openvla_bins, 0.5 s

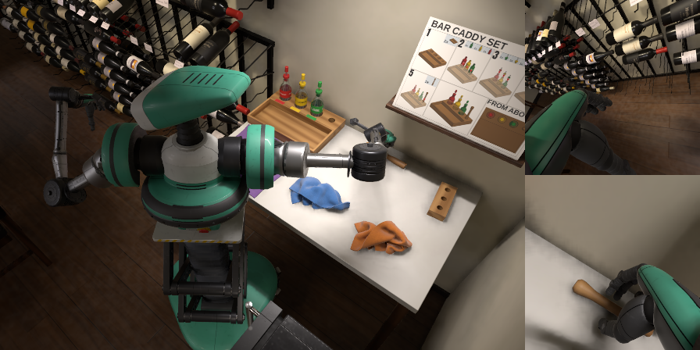R 480 -113 1545, 6 58 81, 69 -62 39, 36, tips 15 21 125, 24 72 125, 6 72 125, -10 40 66, -21 39 60. L -650 -226 1458, 1 64 77, -3 77 -64, 96, tips 15 12 123, 21 -106 124, 4 -106 125, -13 -107 122, -28 -104 102. Base. Camera 1169, -1 -64 -77

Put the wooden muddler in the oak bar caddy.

137 126 133 128 128 128 96 128 128 128 128 128 128 128 128 128 128 128 128 128 128 128 128 128 128 128 128 128 255 128 128 128 128 128 128 128 128 128 128 128 128 128 128 128 128 128 128
